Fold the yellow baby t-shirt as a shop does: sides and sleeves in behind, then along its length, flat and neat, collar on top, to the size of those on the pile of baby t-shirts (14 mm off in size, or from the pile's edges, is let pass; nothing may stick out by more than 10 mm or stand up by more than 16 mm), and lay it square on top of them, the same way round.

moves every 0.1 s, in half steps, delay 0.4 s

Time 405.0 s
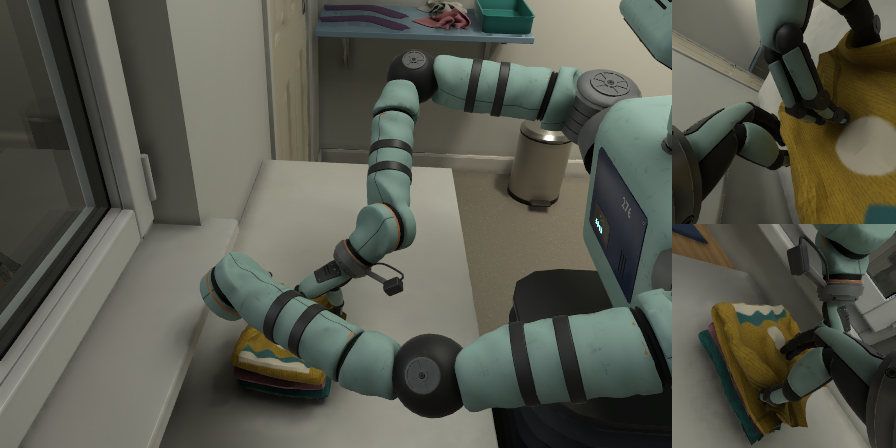C535 R490668418494600499402494480058t513504605i518575605m504574605e533589486 L467669427485597517482514403017t513475605i518446605m503446605e527627358

R506496501t500497500i500503500m500505500e499494496 L494494501502498512500
R506496501t500497500i500503500m500505500 L492496501502498514500
R508498501502502498500t500496500i500504500m500506500 L494496499502498514500
R508498501t500496500m500505499 L494494499502498514500
R508496501t500495500i500504500m500507499 L492496501502498514500
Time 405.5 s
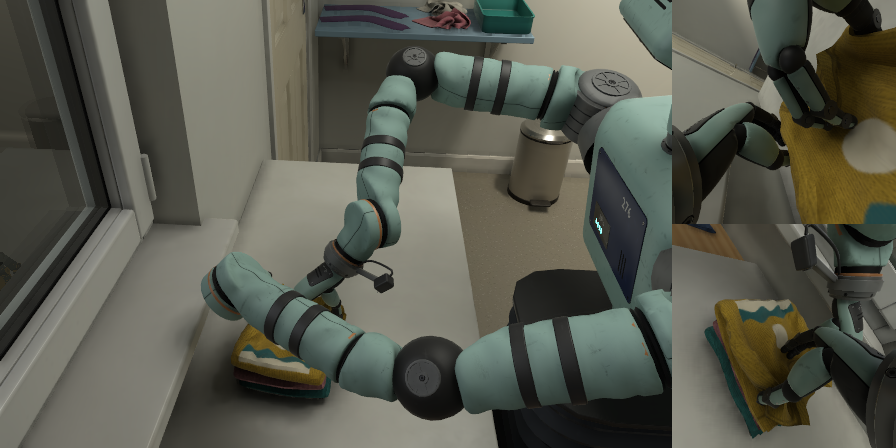C535 R491668418502600500402502479064t513501605i518578605m504578605e533587485 L466668427481597518482514403017t513475605i518446605m503446605e528628357

R508496501i500503500m500506499 L492496501502498514500
Rt500497499i500504500 L494496501502498512500
R506498501t500497499i500503499m500501500 L496496501502498510500
R506496501 L496496501501500508500
Rm500499501 L498496500501500508500
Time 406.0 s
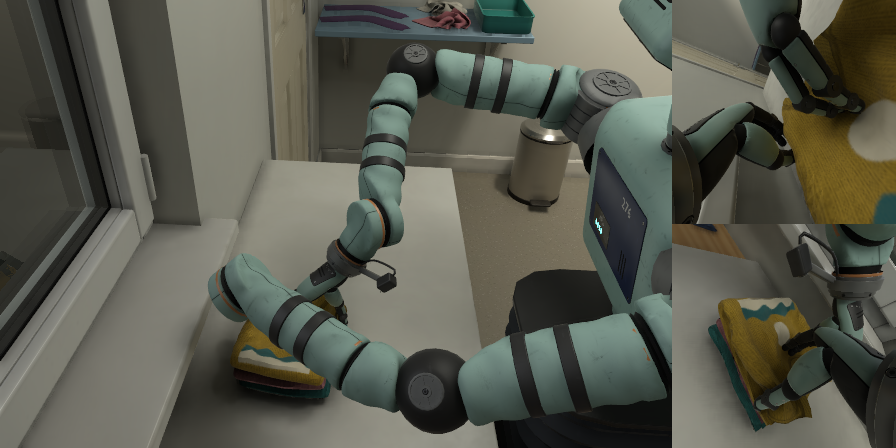C535 R493668418503600501402503480079t513494605i518584605m503587605e533586485 L462668428467593519482514403017t513475605i518446605m503446605e529631355

R504498499i500501500 L500496502
R504498499
hold
hold
R502492500 L504490497
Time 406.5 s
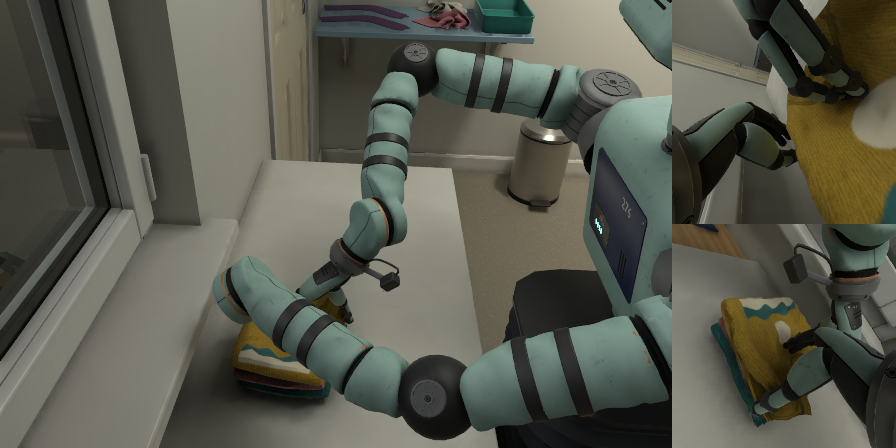C535 R493668418503600501402503480081t513491604i518587604m503588605e533586485 L460668428461590520481513403017t513475605i518446605m503446605e529632354

R502486500 L504482497
R502482500 L506478497500500498500
R502480500t500501501i500498501m500498500 L508478497499500494500t500501500m500499500
R504478501500502500500 L510476496499500492500
R504478501498504502500t500505501i500496501m500498500 L511478494496502489500t500503500i500498500m500498500
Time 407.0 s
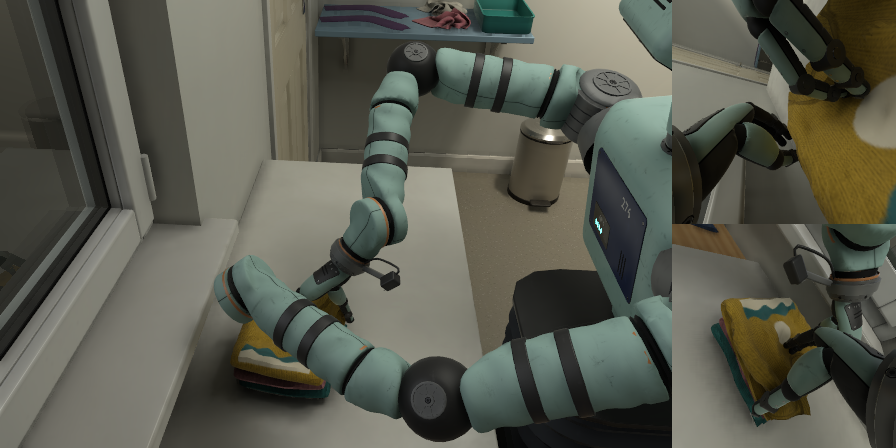C535 R493667418503600501402503480081t513491604i518588605m503588605e533585485 L460666428461590520481514403017t513475605i518446605m503446605e529631353

R505480503499506504500i500496500m500496500 L513480494493502485500m500498500
R505480503499508506500t500506500i500498500m500495500 L513484494491502483500i500497500m500498500
R505482503501510504500i500501499m500495500 L513486494491502483500t500502500m500498500
R507484505500510502500t500504500i500500499m500495500 L513490494493502483500t500502500i500498500m500498500
R507484505500508500500t500502500i500499499m500499500 L513492492493502485500t500502500i500498500m500498500
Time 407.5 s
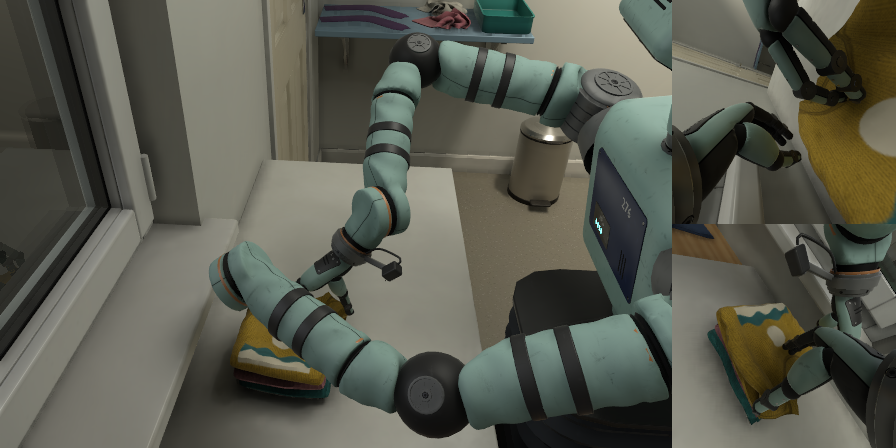C535 R494662419502600500401502483076t513495605i518582606m503585605e534582486 L463662427469594517482512402020t513477605i518445605m503444605e527628353

R507486503500508500500t500505501i500505499m500499500 L511494494493502485500t500502500i500498500m500498500
R507490503500508500500t500502500i500508498m500498500 L509494494494502487500t500502500
R506492501500506500500t500502500i500503498m500496500 L509494494496500490500
Rt500499500i500496499m500499500
Rt500505500i500501500m500498500 L504496499500500498500
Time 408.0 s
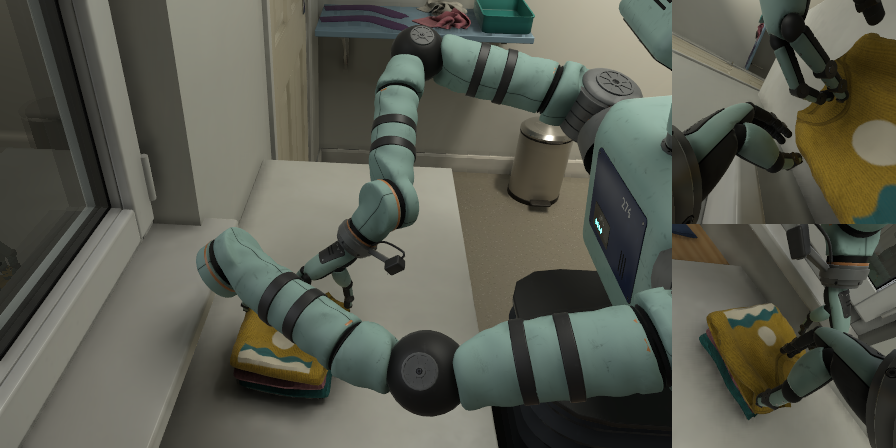C535 R495658420500600500400500491065t513501605i517577607m503580605e534579486 L466660425484598511481508402026t513480605i518441605m503441605e525622357

R502496500t500501500i500506498
Ri500502499 L504498499
Ri500495499m500499500
Rt500501500i501500500
Rt500508500i500502500m500497500
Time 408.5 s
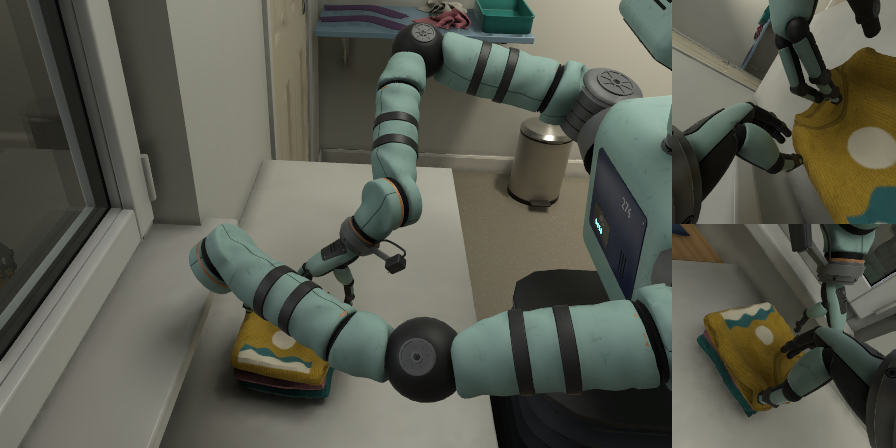C535 R495658420500600500400500494063t513504605i517582606m504577605e534578486 L466660424489599509481507402028t512481605i518441605m503441605e525620358

Rt500499500i500503499m500499500
Ri500499499
Rt500496500i500496499m500501500
Rt500505500i500504499m500499500
Rt500513500i500501500m500496500
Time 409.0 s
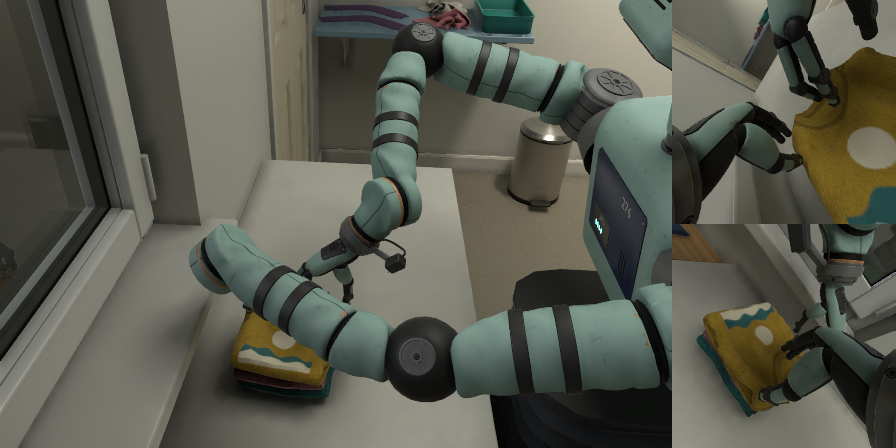C535 R495658420500600500400500494058t513506605i517580607m504575605e534578486 L466660424489599509481507402028t512481605i518441605m503441605e525621358

Rt500499500i500506499m499500500 L506496497t500501500i500499500m500499500
R501492494502492500500i500496499m500501500 L504494489503500504500
R500488488504482497500t500496500i500500499m500501500 L503490479505498505500t500502500i500498500m500498500
R499486484504478497500t500505500i500501500m500498500 L504486475507498505500
R499486484504478497500t500500499i500503499m500499500 L504488475507500505500t500502500m500498500
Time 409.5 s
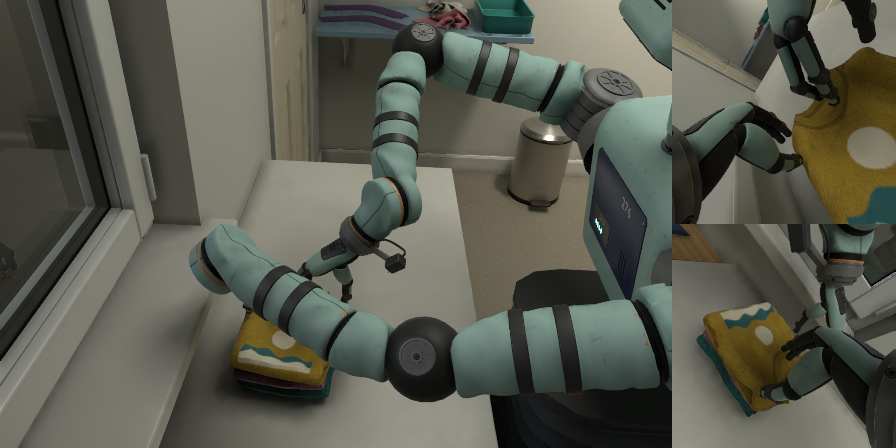C535 R495658420500600500400500494053t513511605i517581607m503573605e534578486 L467660424489599509481507402028t512481605i518440605m503440605e525621358

R499488484504478497500i500496499 L502490477507500505500i500499500m500499500
R499490484503476495500i500492499 L504490477509498505500i500499500m500499500
R497490484505476495500t500502500i500502500m500499500 L504490479509498505500i500499500
R497492484505478495500t500508500i500501501m500496500 L502490477507500505500t500502500i500499500m500499500
R499494484506478497500t500501500i500497500m500499500 L502494477507500505500i500499500
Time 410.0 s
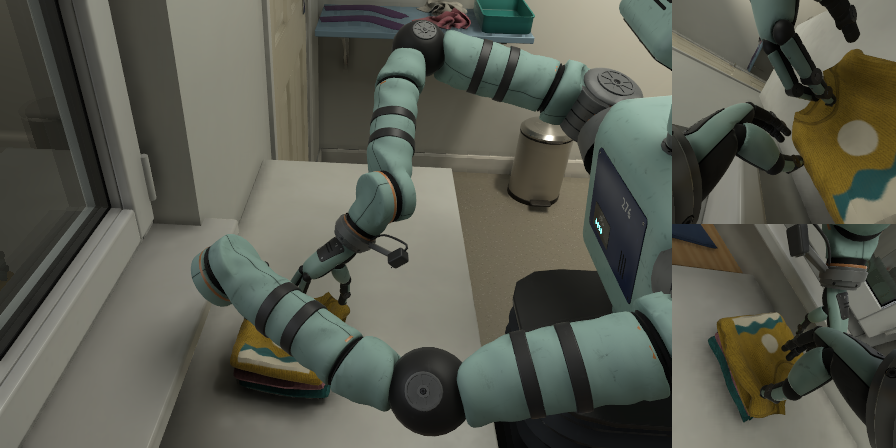C535 R494655416502600504404504473056t513507604i517578606m503573605e535577486 L466658418484597516482513402033t512483605i518438605m503438605e526625349

R499494484506476497500 L503494479509498503500i500498500m500499500
R499494482506474497500t500499500i500504499m500500499 L503496479509498503500i500499500m500499500
R499496480507474495500t500505500i500503500m500497500 L502496477509500503500t501501500i500499500m500499500
R499498480507474495500t500499500i500497499m500499500 L502498477511500502500m500499500
R498500478508474497500t500498500i500497499e494506475 L502498477511498502500t500501500i500499500m500499500
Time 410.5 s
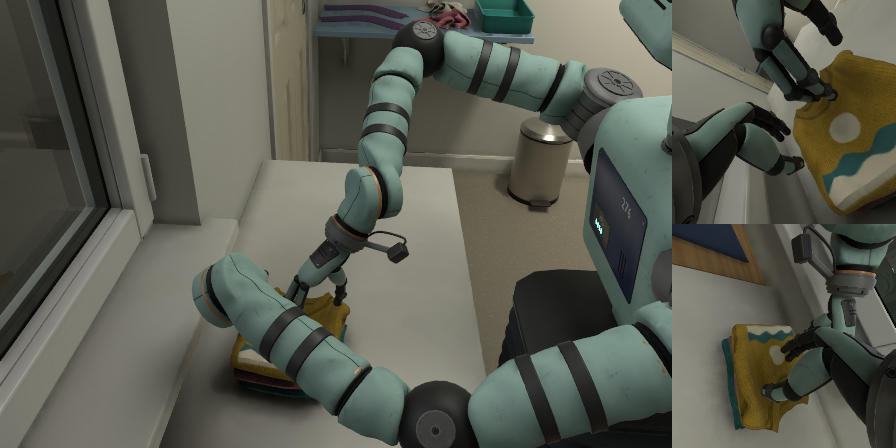C535 R493654412505599510411509454051t513509604i517574606m503571605e534577484 L466656413480596522483519403036t512485605i518437605m503437605e528629341

R500500478510472496500t500497500i500497500 L502500477509498503500t500501500
R500500478510470496500t501500500m500499500 L502498475509500503500t500501500i500499500m500499500
R498502478511472496500t501500500i500495500m500499500 L502500477511500502500t500501500
R498500476511472496500t500501500i500497500 L503500479511498502500t500501500i500499500m500499500
R500500476512472498500i500501500 L503500479511498502500t500501500
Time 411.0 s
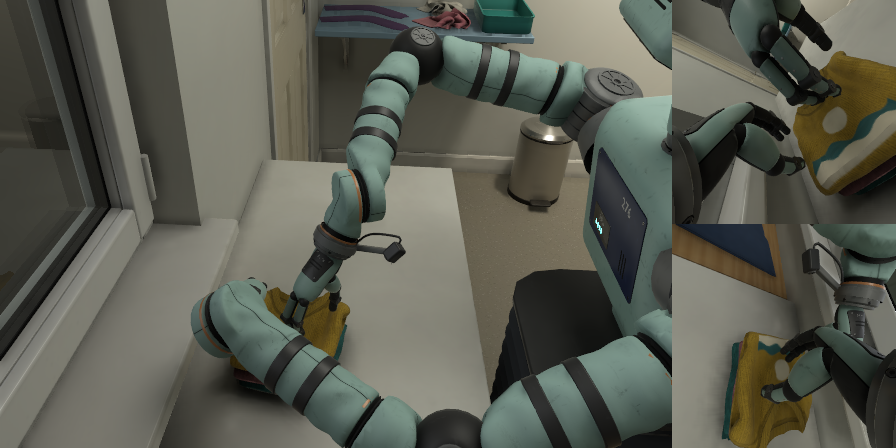C535 R492654406506598519426517434051t512509604i517574605m503570605e533578478 L466656407478593530483527405038t513486605i518436605m503436605e531633336

R500502478512472498500t500506500i500499500m500498500 L503500479511500502500t500501500i500499500m500499500
R499504480512474498500t500501500i500498500m500499500 L501500484510500500500t500501500i500499500
R499504482512474498500t500503500m500499500 L502500486510498500500t500501500i500499500m500499500
R499504482512476498500t500498500i500498500 L502500487511498502500t500501500i500499500
R499506482512478500500t500499500i500498500 L502502487511498502500t500502500i500499500m500499500
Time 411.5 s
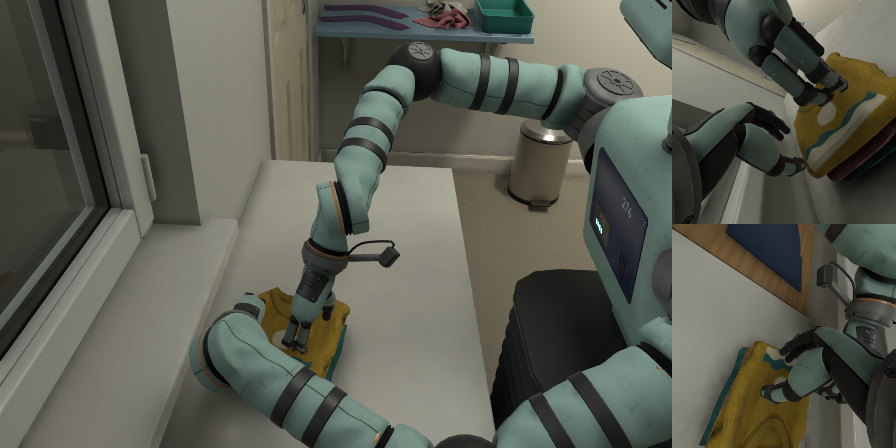C535 R491655400502595531447527420048t513510604i517572605m503569605e531583469 L466657401476589539483536408040t513487605i518435605m503434605e535637331

R499510482512480500500 L502506489510498500500i500499500
R499514482512480500500 L503510491510500500500i500499500m500499500
R497516484512480500500 L503512493510500500500i500499500
R498518486513480502500t500501500 L501512494510498500500i500499500m500499500
R498520488513484502500i500499500 L501514496508498501500
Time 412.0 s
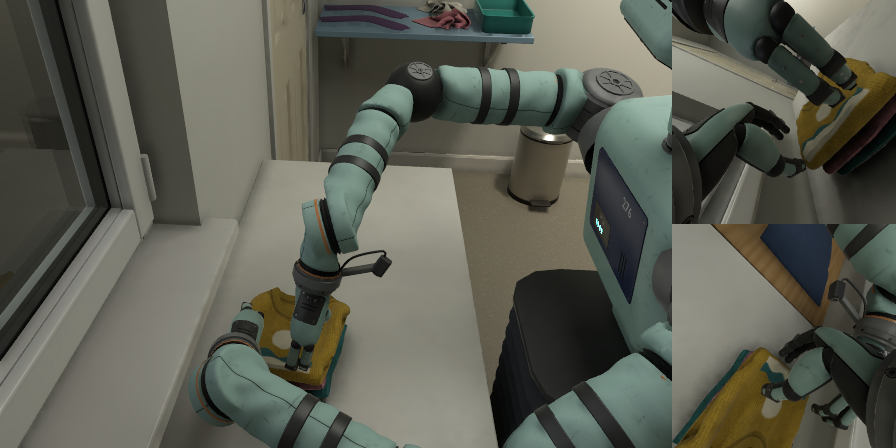C535 R490658395495590543468539414045t513511604i517568605m503568605e530587460 L466659397474584549484546413043t512489605i518433605m503433605e537641330

R499518492512488500500 L504514497508500501500
R501514496510490500500 L502512498508500501500
R502512500508494501500 L502510500508500499500
R502510502508496499500 L503510504508500499500
R503510504506498499500 L503508504508500499500
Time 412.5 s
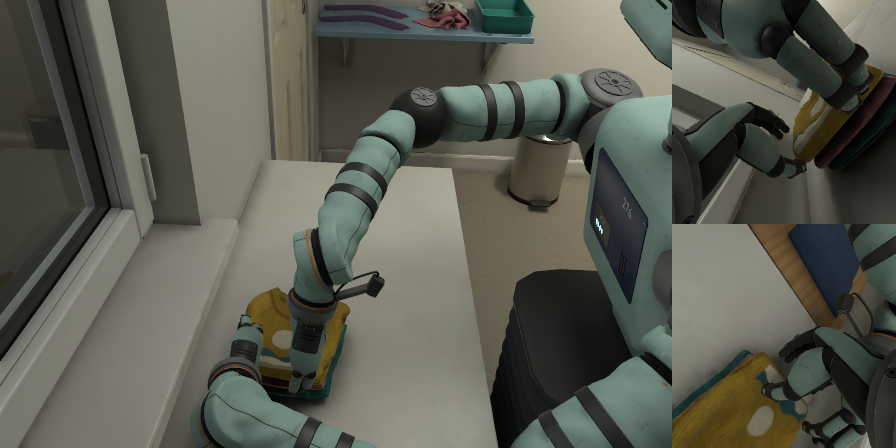C535 R489663391489585551481549415044t513512604i517568605m503568605e531593450 L466663395474579555485553417044t512489605i518432605m503432605e540644331

R503510506506498499500 L503508504508500499500
R503506506506498499500 L503508506508500499500
R503502504 L503504504
hold
hold
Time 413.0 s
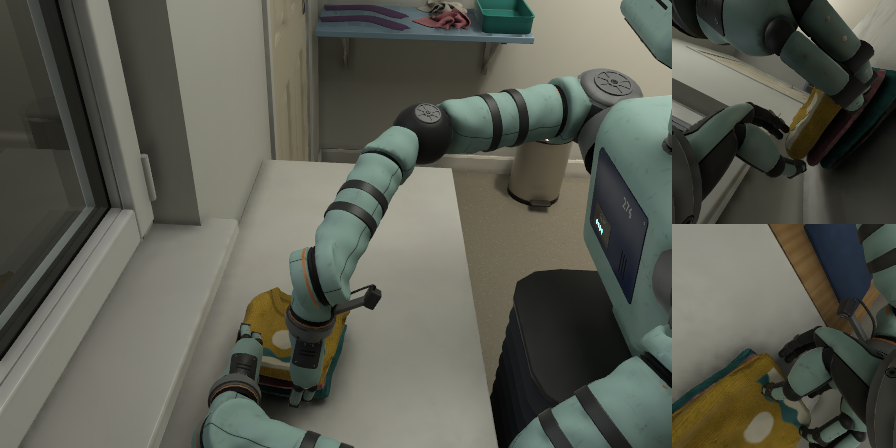C535 R488667392488581557485555418044t513512604i517568605m503568605e533597445 L465666396475575561485560421044t512489605i518432605m503432605e541646333

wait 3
R505496503 L503496504
hold
R503496504
hold
hold
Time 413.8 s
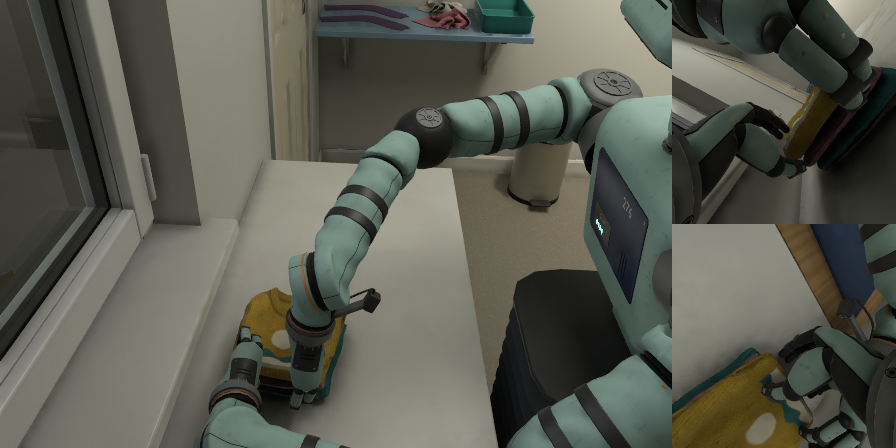C535 R488667392488581558485556418044t513512604i517568605m503568605e533597445 L465667396475574563486561422044t512489605i518432605m503432605e541646334

R503498508502500500500 L503498508504500499500
R506500513506500499500 L504498513506500499500
R507500517m500499500 L505498515506500499500
R505498519502500500500t500501500i501498500m500498500 L507498517t500499500
R505496517502500500500t500504500i500497500 L507496517502500500500t501495500i500503500m500502500
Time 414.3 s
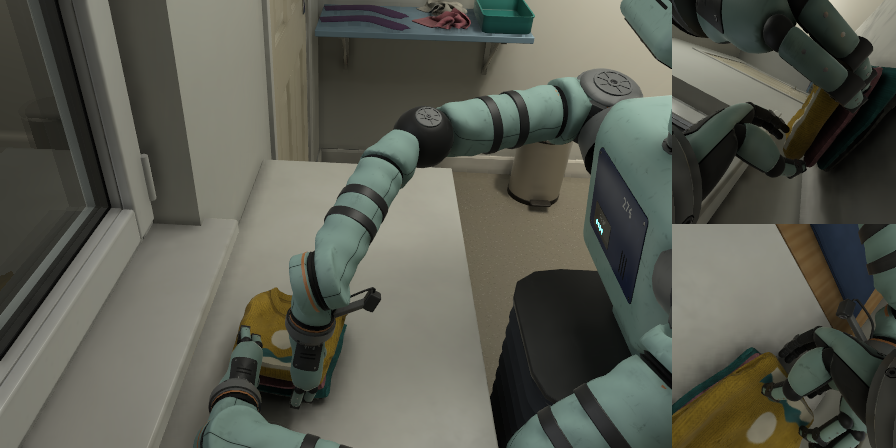C535 R489667392488580558485557419044t513512604i517568605m503568605e533597445 L465667397476573564486562423044t512489605i518432605m503432605e541647334

R505494515t500502500i500498500m500498500 L507496515502500500500t500498500i500502500
R506496513502500500500t500502500i500498500 L504496513504500501500t500497500i500502500
R506496511t500507499i500495499m500497499 L504496511t500492499i500505500m500503500
R504496510t500503500i500496500m500496500 L503494508t500497500i500504500m500504500
R503494506t500503500m500498500 L505494505498500500500t500496500m500502500
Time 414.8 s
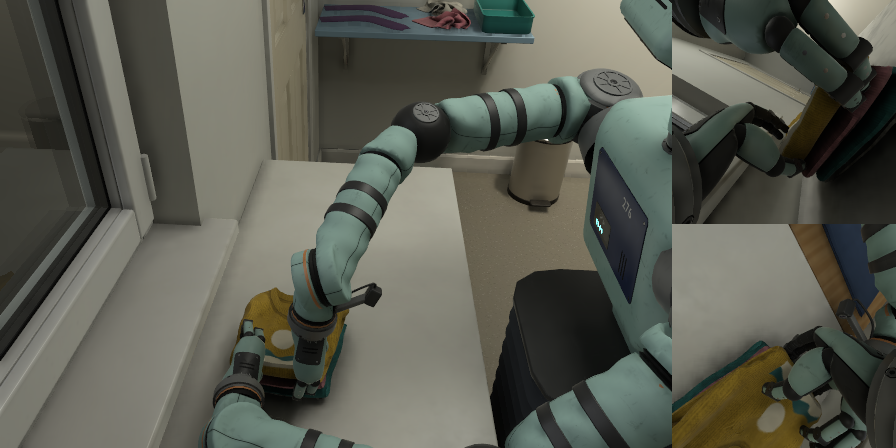C535 R490668397488579561486559421039t513514604i517565605m503566605e532596448 L466667401476571567486565426040t513486605i518434605m503434605e541648337

R502494502t499500500 L504494501t500500501i500501500m500502500
R502494500t500503500i500495500m500496500 L502494500496500501500t500496500i500505500m500505500
R502496498498500502500t500504500 L502496498498500500500t500496500
R502496498i500495500m500493500 L501496496t500494500i500505500m500505500
R502496498500500500500t500503500i500495500 L501498496506500499500t500495500i500505500m500505500
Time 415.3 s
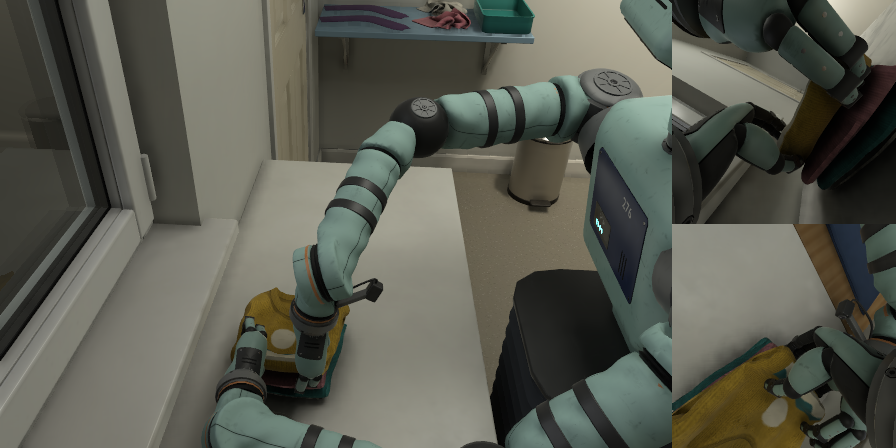C535 R490667398488578561486560421031t513518604i517561605m503563605e531595449 L467667402476570567486565426032t513482605i518438605m503437605e541648337

R501498496504500499500t500503500i500495500m500495500 L501498496508500499500t500496500i500505500m500505500
R501498494508500499500t500503500i500495500m500495500 L503498495t500495500i500505500m500505500
R501496494510500498500t500504500i500495500m500495500 L503496495502500500500t500495500i500505500m500505500
R504496497508500499500i500495500m500495500 Lt500495500i500505500m500505500
Rt499504500i500494500m500495500 Lt500495500i500505500m500505500
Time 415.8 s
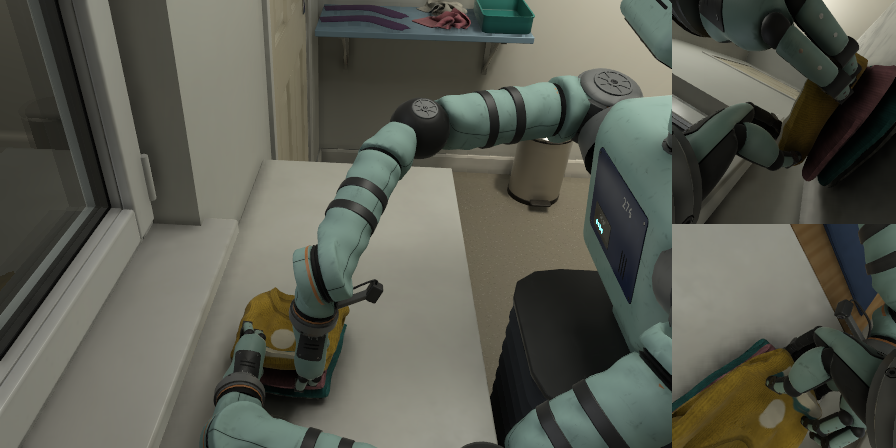C535 R489667397488578562486560421020t513522604i517554605m503555605e532596448 L466667401476569569487568428018t513475605i518446605m503445605e541648337

Rt499504500i500494500m500495500 Lt500494500i500505500m500506500
Rt500504500i500494500m500495500 Lt500494500i500506500m500506500
Rt500505500i500493499m500495500 L502496502t500492499i500507499m500506499
Rt500506500i500492498m500494500 Lt500496499i500508499m500507499
Rm500494500 Lm501508498
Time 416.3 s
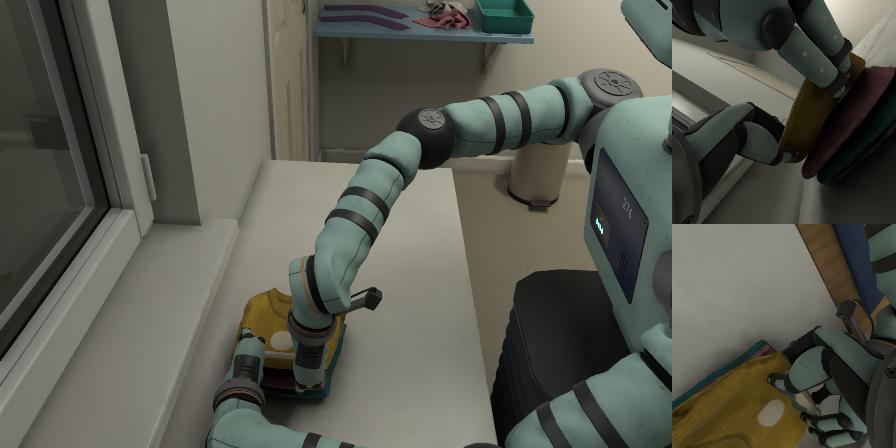C535 R489667396489575566486564425008t513527605i518546606m503548605e533597443 L466667400476568569487568428006t513470606i518452606m503452606e541648337

R502496502t500504499i500497499m500493499 Li499504499m501508498
Rt501512497i499494498m500496498 Lt500486496i499507497m501504497
Rt501519495i498489496m501494497 Lt501479493i498510496m500505496
Rt502525492i498486494m501493496 Lt502474490i498514494m500507495
R503492504 L502490502t502475491e495496493
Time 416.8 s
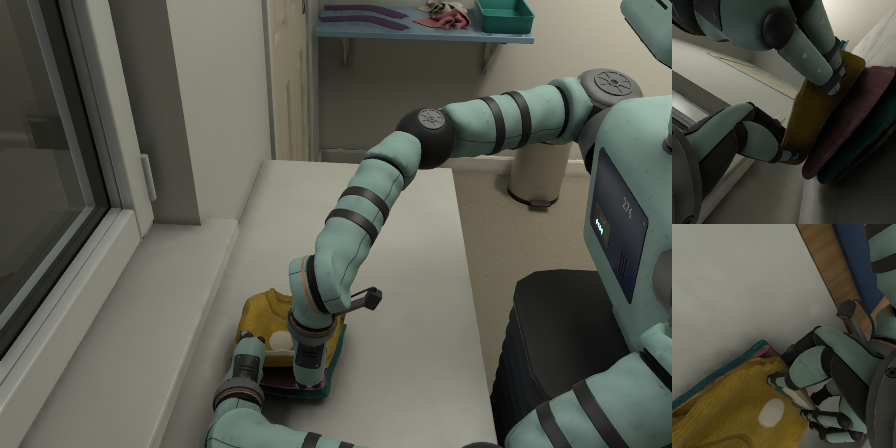C535 R489667396489575566486564425005t513525606i518543606m503543607e533597443 L466667400476568569487568428005t513473606i519455606m503456607e541648337

R503484504e500490500 L503484504m501508496e496496490
R503480504e500486500 L505480503e497496496
R505478505 L505478503498500500500
R505476507 L505476507
R503474508498500500500 L504474510
R504474510 L504474510498500500500
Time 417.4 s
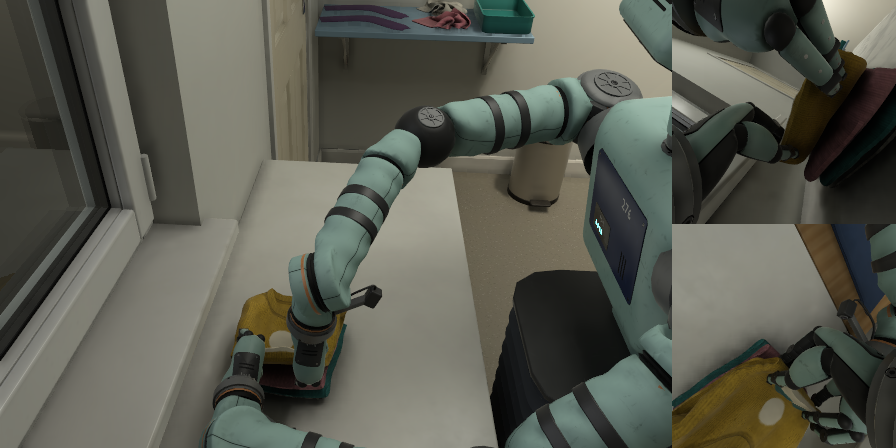C535 R489665396489574566486564425004t513526606i518542606m503543607e533594444 L466665401476568569487568428003t512470606i516454606m502455606e541648335

R504474511 L504472510
R506472511498500500500 L504472511496500501500
R506470513 L506470513
R507468517498500500500 L507468515496500503500
R505468519496500501500 L505468517496500503500
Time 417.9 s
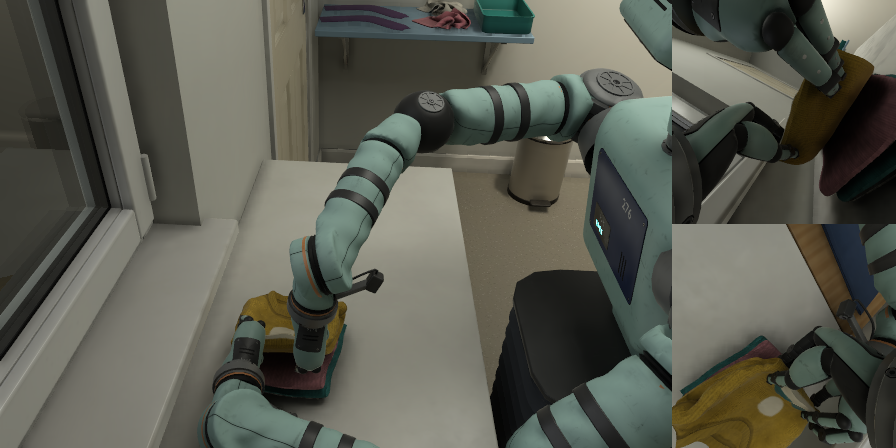C535 R490659398489575565486564424004t513526606i518542606m503543607e532590447 L467659402476569568487567427003t512470606i516454606m503455606e540647334

R506468523494500501500m501492495 L506468523494500501500
R507468527494500501500 L507466527494500501500
R507466529492500501500 L509466529494500501500
R509466531492502499500 L509466531492500501500
R510466533492502499500 L507466531490500502500
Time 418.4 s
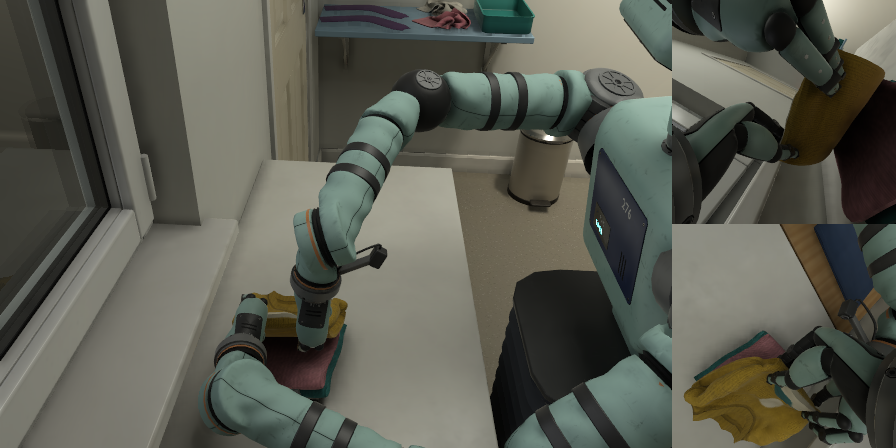C535 R491652401488577563486562422004t513526606i518542606m503543607e531584455 L467652406475572565486564425003t512470606i516454606m503455606e539644334

R508466533490500502500 L507466531490500502500
R508466533488500502500 L508464533489500504500
R508464533486500502500e510484557 L508464533487500504500
R508466535484500503500e512484557 L510464535484500503500
R510468537484500503500 L510466535484498503500
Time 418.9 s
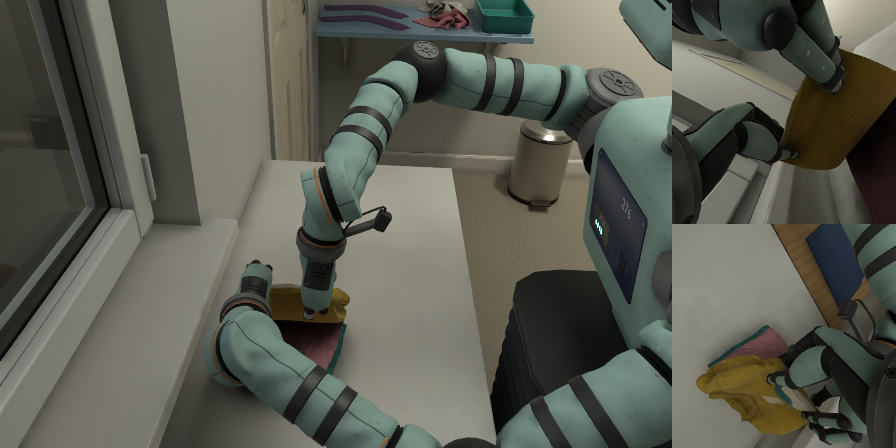C535 R492644409487581557485555418004t513526606i518542606m505544606e532577468 L469644414475576560485558420003t512470606i516454606m503455606e535640335

R511470539484500501500 L510468537484498503500
R511472539484498501500 L511470539482500501500
R511472541482498503500 L511470539482500501500
R511474543482498503500 L511472539482498501500
R513478542482496503500 L513478538482498499500
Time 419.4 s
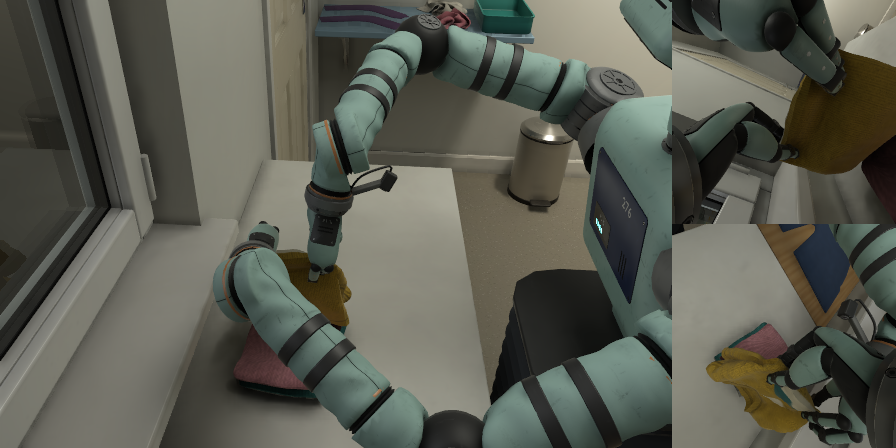C535 R494635418485588545484543411004t513526606i518542606m505544607e535573485 L470635422472583549484546413003t512470606i516454606m503455606e530631339

R513484542484496501500 L515484538484496499500
R515492540486496500500 L517490538484496501500
R519496539486496502500 L516494536486498500500
R521498539486496502500 L520496533487498498500
R523498537488496500500 L522498533487496498500
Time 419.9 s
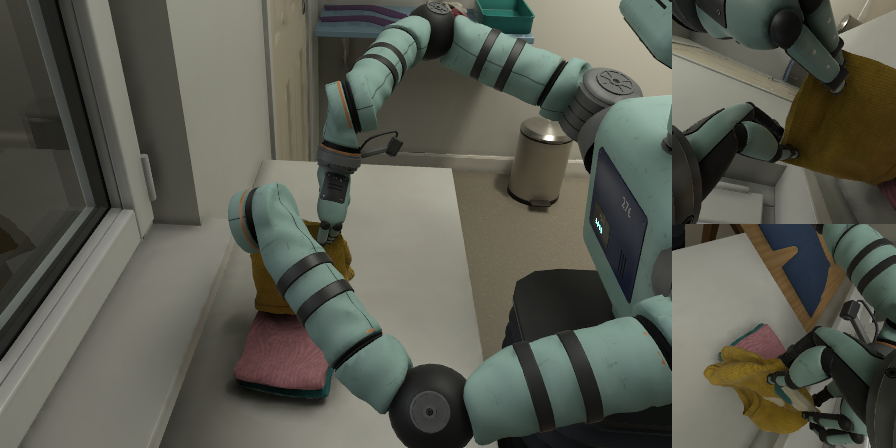C535 R496630429481594529485527405004t513526606i518542606m505544607e543575503 L473630433472590533486530406003t512470606i516454606m503455606e524621346

R522498535490496500500 L522498533488496500500
R522498533490496500500 L524498530490496500500
R522500531490496500500 L523498526490496500500
R523502526492496501500 L523500525491498497500
R521504525492496501500 L520502521491498497500
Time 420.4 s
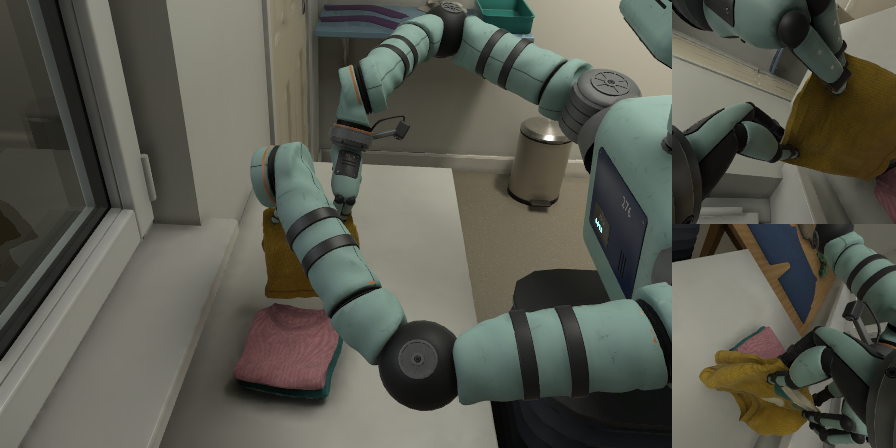C535 R501629440479596516489514402004t513527606i518542606m505544607e552579517 L477629442472594520489518402003t512471606i516455606m503455606e523615354

R520506523492498499500 L520504519492498499500
R520508519494498499500 L520508519494498499500
R519508517494498501500 L519510515494498499500
R517510515494498501500 L517508513494498499500
R515510514494498499500 L516508511496498499500
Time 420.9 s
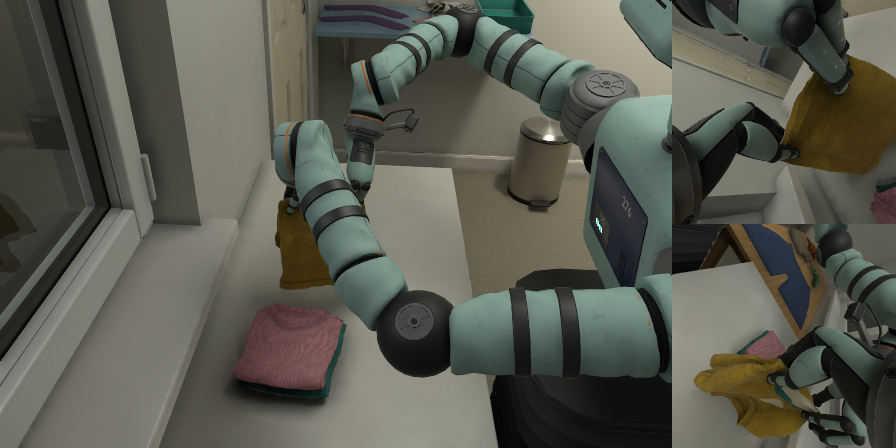C535 R506631448478597507492505400004t513527606i518542606m505544607e561582526 L483630450472596511492509401003t512471606i516455606m503456606e523611361

R516508511496498499500 L516508509496498499500
R514506508496498501500 L514506508496498499500
R509502505 L509502505
hold
R502498498
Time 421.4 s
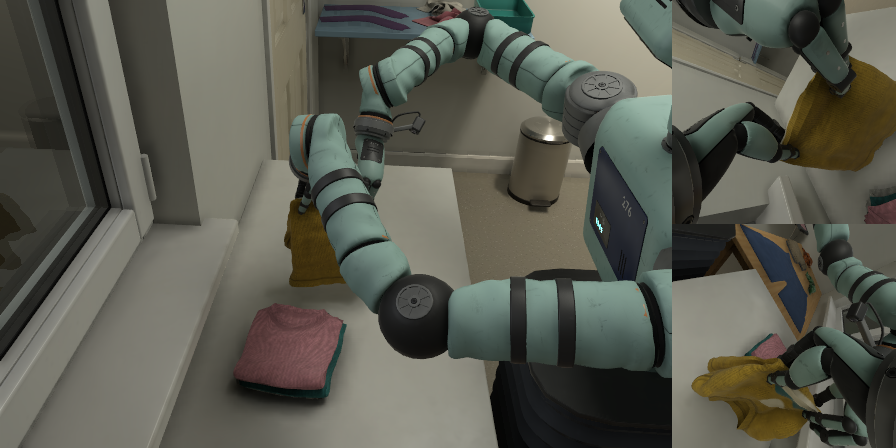C535 R511634453478597501494499400004t513527606i518542606m505544607e568585530 L487634454473596505494503400003t512471606i516455606m503456606e523611365

L501496496
hold
hold
R503496495 L503496495
R503496493
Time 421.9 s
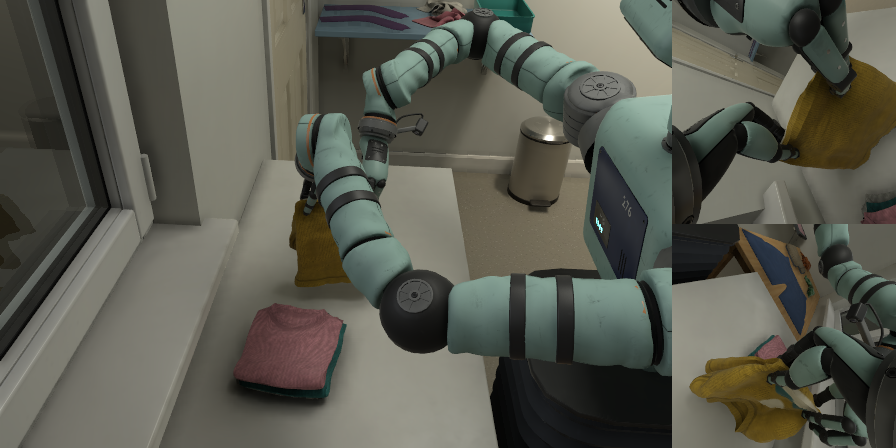C535 R512635454477597499495498400004t513527606i518542606m505544607e569585531 L488635455474596503494502400003t512471606i516455606m503456606e524611366

hold
hold
R502498498
hold
hold
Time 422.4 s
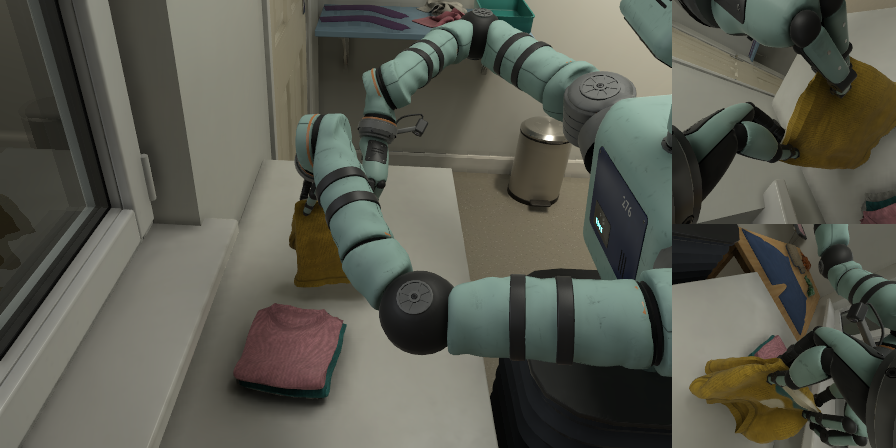C535 R512635453477597499494498400004t513527606i518542606m505544607e569585531 L488635455474596503494502400003t512471606i516455606m503456606e524611365

hold
hold
hold
hold
L501498496
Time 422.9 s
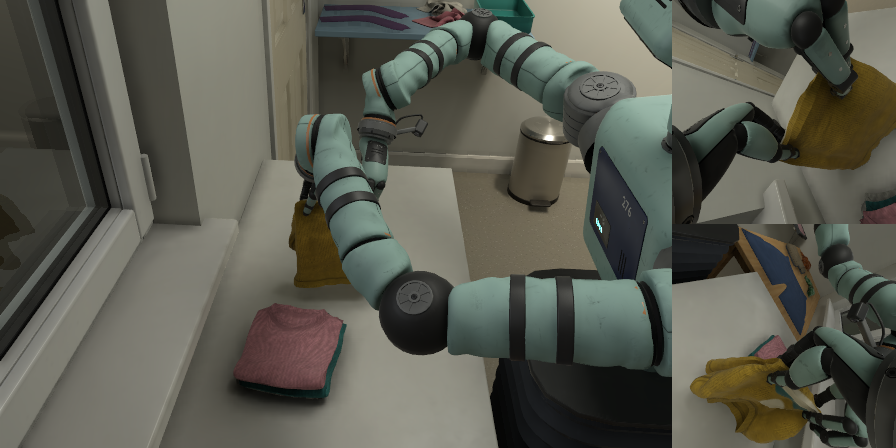C535 R512635453477597499494498400004t513527606i518542606m505544607e569585531 L488635455474596503494502400003t512471606i516455606m503456606e524611365

R501496496
R501496494 L503496493 B500499500
R503496493 L503496491 B500497500
R503498491 L501496492 B500497500
R501498492 L501496494 B500496500
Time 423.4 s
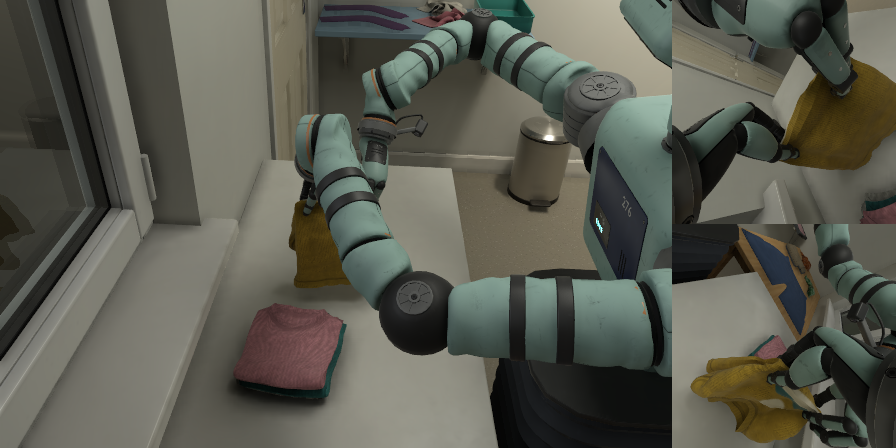C535 R512635453477597499494498400004t513527606i518542606m505544607e568585531 L488635455474596503494502400003t512471606i516455606m503456606e523611365

R500496490 L500496490 B499495500
R502496487 L500496486 B499495500
R502496486 L502496486 B500495500
R499496484e486494490 L501496484 B500493500
R499498482e486494490 L499498482500500498500 B499492500
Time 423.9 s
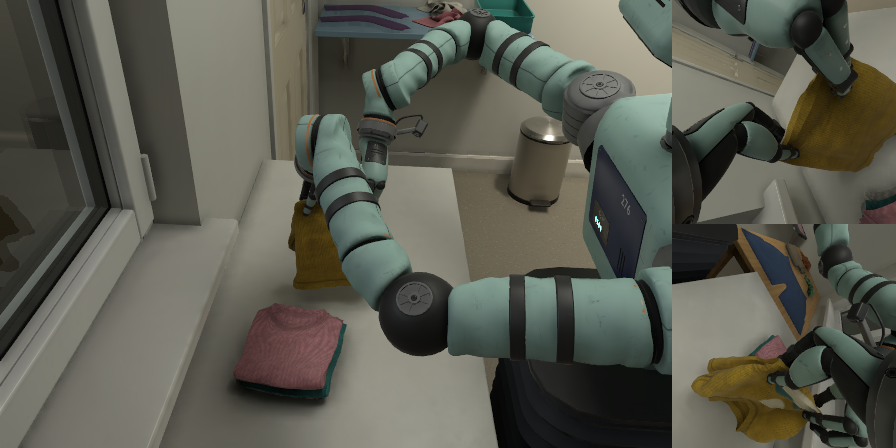C535 R512635453477597499494498400004t513527606i518542606m505544607e567585532 L488635455474596503494502400003t512471606i516455606m503456606e524611365

R501498484e484502489 L499498484 B499492500
R501496482 L501496482 B500492500
R499496480 L500496478 B500491500
R498496476 L498496476 B499490500
R500496476 L498496478 B499489500
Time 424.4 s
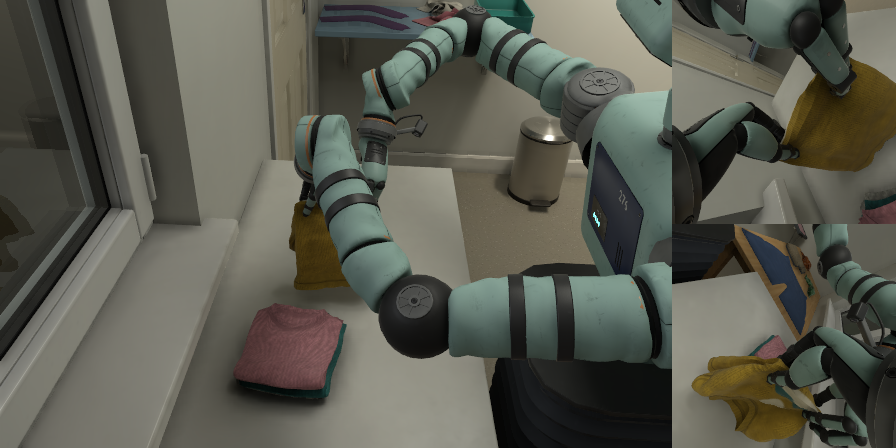C535 R512635453477597500494498400004t513527606i518542606m505544607e565584533 L488635455474597503494502400003t512471606i516455606m503456606e524612366

R500496476 L500496478 B499488500
R500498476 L500496476 B499488500
R498498476 L498498474 B499488500
R497496472 L497498472 B499487500
R499496470 L499496470 B499487500
